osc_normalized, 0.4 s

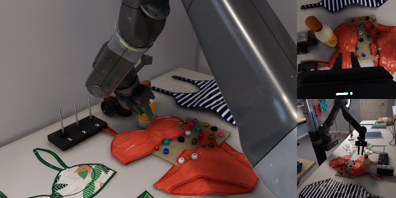R 659 -171 116, 9 -49 -87, -99 -17 0, 25. Base. Camera 77 274 526, 70 -55 -45, -62 -78 -1

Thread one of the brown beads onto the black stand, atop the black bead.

[-0.382, -0.420, -0.136, 0.005, -0.002, -0.092, 0.54, 0.000, 0.000, 0.000]
